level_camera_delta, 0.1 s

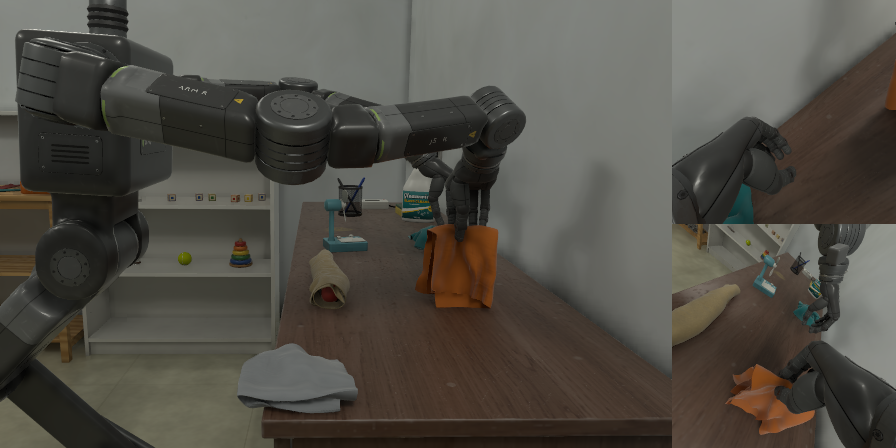R 211 183 912, -1 100 1, -2 -1 100, 0, tips 14 38 123, 21 52 126, 4 52 125, -12 47 122, -27 49 109. L 244 204 1142, -1 100 -5, -100 0 7, 18, tips 15 -30 124, 21 -64 125, 4 -64 125, -12 -64 121, -28 -65 109. Base. Camera 1108, 0 18 98, 100 -1 0

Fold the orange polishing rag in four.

R500500499500501500500t503517493i499487495m500495498r500500500l500501500 L500500500500500500501t500501500i500500500m500500500r500500500l500500500
